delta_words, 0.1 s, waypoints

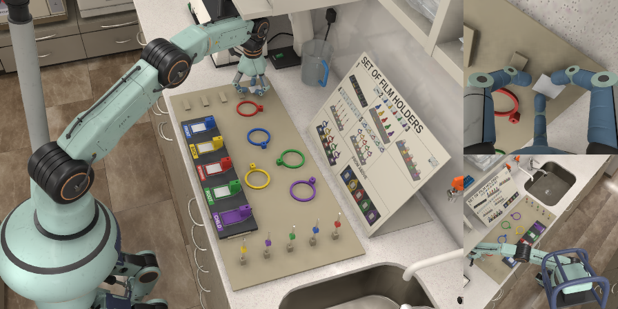R 55 1070 1274, 0 100 1, 95 0 30, 32, tips 0 -22 133, 22 11 133, -22 11 133. Base. Camera 1086, -1 74 68, 100 1 0

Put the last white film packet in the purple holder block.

R down 3 tipnear 1 cw 1 open 1t500498499i499500498m501501498 B500500500
